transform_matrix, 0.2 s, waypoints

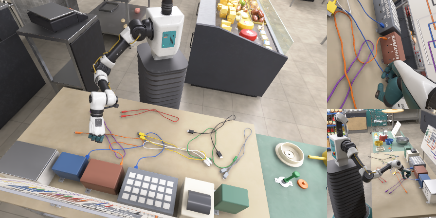R 465 -530 61, -1 -41 -91, 99 12 -7, 6, tips 18 32 106, 18 63 108, 6 43 74, -10 41 66, -21 39 59. Base. Camera 1044 -401 910, -60 26 -75, 32 95 7
matrix: -0.138 0.990 -0.012 0.465 0.903 0.121 -0.412 -0.530 -0.407 -0.068 -0.911 0.061; gripper: 0.006; thumb: 0.018 0.032 0.106; index: 0.018 0.063 0.108; middle: 0.006 0.043 0.074; ring: -0.010 0.041 0.066; little: -0.021 0.039 0.059
base: 0.000 0.000 0.000

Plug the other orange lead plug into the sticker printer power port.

matrix: 0.138 0.988 -0.071 0.458 0.916 -0.154 -0.372 -0.566 -0.378 -0.014 -0.926 0.059; gripper: 0.007; index: 0.018 0.062 0.108; middle: 0.006 0.044 0.074; ring: -0.010 0.041 0.065
